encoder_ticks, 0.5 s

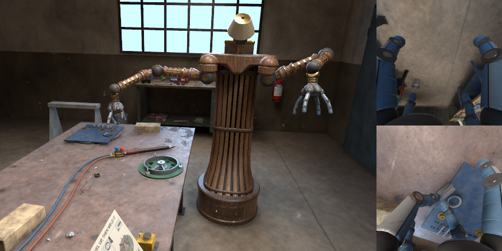R joints 101 95 -112 68 104 -71 65, 330 -953 908, 0 0 -100, -19 -98 0, 1, tips 0 -10 178, 116 0 177, 0 11 178, -115 0 177. L joints 95 116 -84 127 102 -64 -3, 550 478 1163, 32 4 -95, -75 62 -23, 195, tips 0 110 179, 110 0 179, 0 -110 179, -110 0 179. Torso joints 314. Base. Camera 2266 -20 1571, -94 -16 -31, -18 98 3
3198,3129,771,2824,3227,1235,2785,1,0,-10,178,116,0,177,0,11,178,-115,0,177,3133,3370,1092,3491,3207,1315,2013,195,0,110,179,110,0,179,0,-110,179,-110,0,179,314,0,0,2048

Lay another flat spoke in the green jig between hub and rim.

3200,3129,772,2825,3228,1236,2785,0,0,14,160,116,0,177,0,-26,149,-115,0,177,3135,3370,1094,3493,3207,1316,2013,195,0,110,179,110,0,179,0,-110,179,-110,0,179,314,34,8,2042
